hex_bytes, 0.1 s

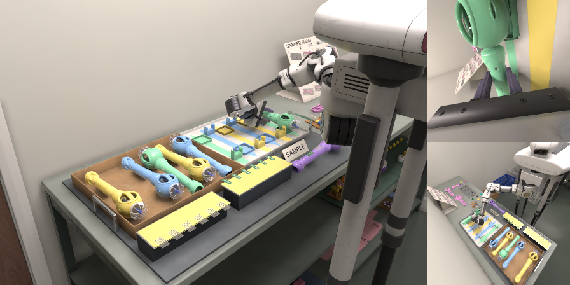R 226 613 1426, 67 42 62, -31 91 -28, 32. Base. Camera 663, 0 46 89, 100 0 0

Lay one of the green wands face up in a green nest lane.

8037FF7FB8048017F393C800800800
